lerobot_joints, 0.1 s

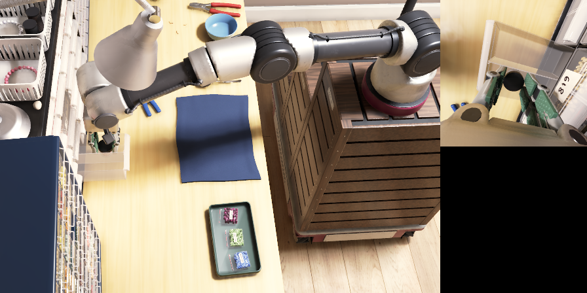R joints 76 72 34 -1 71 104, 380 -881 73, 0 -6 -100, -1 -100 6, 38. Camera 1145 -685 1250, -53 7 -84, 7 100 4
{"j1.pos": 76.4, "j2.pos": 72.0, "j3.pos": 33.6, "j4.pos": -0.8, "j5.pos": 70.7, "j6.pos": 104.2, "grip.pos": 34}

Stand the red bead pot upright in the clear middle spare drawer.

{"j1.pos": 76.4, "j2.pos": 72.4, "j3.pos": 33.6, "j4.pos": -0.8, "j5.pos": 70.3, "j6.pos": 104.3, "grip.pos": 0}
